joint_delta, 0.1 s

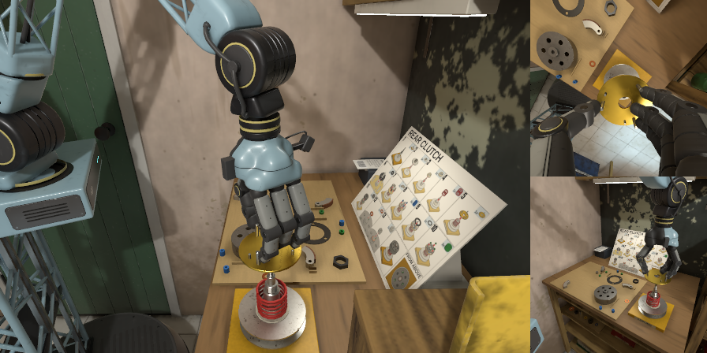R joints 27 23 -21 112 12 47 25, 484 -413 237, 1 0 -100, 18 -98 0, 48, tips 0 -42 175, 30 44 178, 0 30 176, -30 43 178. Torso joints 530. Camera 329 -831 570, 31 83 -46, 93 -37 -4

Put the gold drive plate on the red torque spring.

R505522505512510465495485t500520495i500482496m500500500r500485498
